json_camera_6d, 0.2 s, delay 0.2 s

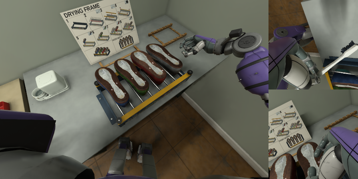R 228 -193 484, -82 30 49, -2 -87 50, 13, tips 17 27 107, 17 67 108, 6 44 74, -10 40 66. L -361 164 235, 67 -57 48, -31 -80 -51, 0, tips 16 -38 124, 21 -53 125, 3 -52 124, -12 -51 121. Base. Head 6 63. Camera 536, 0 -45 -89
{"right": {"position": [0.228, -0.193, 0.484], "rotation": [-0.575, -0.400, -0.714, -0.020, -0.865, 0.501], "gripper": 0.013, "thumb": [0.017, 0.027, 0.107], "index": [0.017, 0.067, 0.108], "middle": [0.006, 0.044, 0.074], "ring": [-0.010, 0.040, 0.066]}, "left": {"position": [-0.361, 0.164, 0.235], "rotation": [-0.676, -0.190, 0.712, -0.311, -0.802, -0.510], "gripper": 0.000, "thumb": [0.016, -0.038, 0.124], "index": [0.021, -0.053, 0.125], "middle": [0.003, -0.052, 0.124], "ring": [-0.012, -0.051, 0.121]}, "base": [0.000, 0.000, 0.000], "head": [0.100, 1.099]}

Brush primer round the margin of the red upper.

{"right": {"position": [0.229, -0.192, 0.484], "rotation": [-0.574, -0.400, -0.714, -0.020, -0.865, 0.501], "gripper": 0.013, "thumb": [0.017, 0.027, 0.107], "index": [0.017, 0.067, 0.108], "middle": [0.006, 0.044, 0.074], "ring": [-0.010, 0.040, 0.066]}, "left": {"position": [-0.359, 0.164, 0.235], "rotation": [-0.677, -0.191, 0.711, -0.310, -0.802, -0.510], "gripper": 0.000, "thumb": [0.018, -0.073, 0.105], "index": [0.019, -0.030, 0.114], "middle": [0.004, -0.045, 0.121], "ring": [-0.011, -0.047, 0.119]}, "base": [-0.005, 0.017, 0.009], "head": [0.100, 1.098]}
